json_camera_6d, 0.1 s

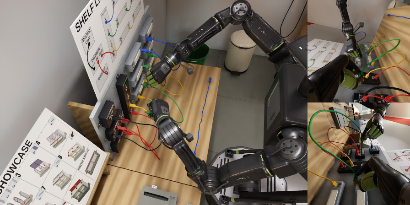R -28 -83 1142, -70 41 58, -28 60 -75, 2, tips 17 34 124, 17 57 126, 6 45 62, -10 43 55, -22 42 50. L -8 41 1013, -54 14 83, -25 92 -31, 2, tips 15 -34 124, 16 -57 125, 7 -45 62, -10 -43 55, -22 -42 50. Base. Camera 1066, -5 -60 -80
{"right": {"position": [-0.028, -0.083, 1.142], "rotation": [0.658, 0.689, 0.304, -0.278, 0.598, -0.752], "gripper": 0.002, "thumb": [0.017, 0.034, 0.124], "index": [0.017, 0.057, 0.126], "middle": [0.006, 0.045, 0.062], "ring": [-0.010, 0.043, 0.055], "little": [-0.022, 0.042, 0.050]}, "left": {"position": [-0.008, 0.041, 1.013], "rotation": [0.807, 0.373, 0.458, -0.246, 0.917, -0.313], "gripper": 0.002, "thumb": [0.015, -0.034, 0.124], "index": [0.016, -0.057, 0.125], "middle": [0.007, -0.045, 0.062], "ring": [-0.010, -0.043, 0.055], "little": [-0.022, -0.042, 0.050]}, "base": [0.000, 0.000, 0.000]}

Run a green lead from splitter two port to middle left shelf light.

{"right": {"position": [-0.030, -0.085, 1.143], "rotation": [0.657, 0.688, 0.307, -0.273, 0.597, -0.754], "gripper": 0.000, "thumb": [0.017, 0.048, 0.119], "index": [0.018, 0.041, 0.120], "middle": [0.006, 0.045, 0.062], "ring": [-0.010, 0.042, 0.056], "little": [-0.022, 0.042, 0.050]}, "left": {"position": [-0.008, 0.040, 1.013], "rotation": [0.807, 0.373, 0.458, -0.246, 0.917, -0.313], "gripper": 0.000, "thumb": [0.016, -0.047, 0.120], "index": [0.018, -0.043, 0.120], "middle": [0.007, -0.045, 0.062], "ring": [-0.010, -0.043, 0.055], "little": [-0.022, -0.042, 0.051]}, "base": [0.000, 0.000, 0.000]}
